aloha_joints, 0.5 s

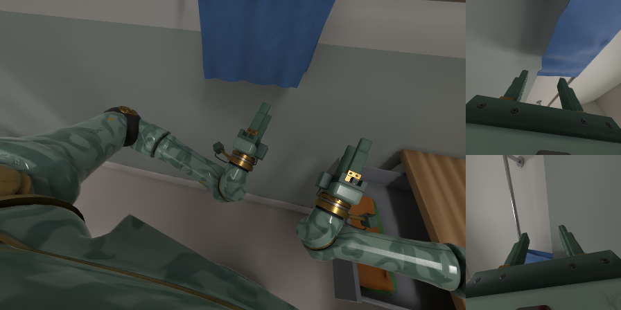R joints 68 29 -110 115 -15 -137 63, 491 -110 993, 88 -6 47, 47 -2 -88, 55. L joints 68 34 -107 114 -30 -116 57, 512 110 991, 88 -8 46, -46 5 89, 55. Torso joints 277. Base. Head 26 54. Camera 157 33 1302, 52 25 -81, 44 -90 0
[1.181, 0.596, -1.869, 1.988, -0.521, -2.023, 0.993, 0.50, 1.189, 0.507, -1.917, 2.004, -0.264, -2.392, 1.094, 0.50, 0.277, 0.000, 0.000, 0.000, 0.450, 0.949]

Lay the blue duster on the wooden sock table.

[1.181, 0.593, -1.868, 1.987, -0.520, -2.025, 0.991, 0.50, 1.190, 0.510, -1.918, 2.006, -0.265, -2.391, 1.096, 0.50, 0.277, -0.005, 0.013, 0.234, 0.451, 0.949]
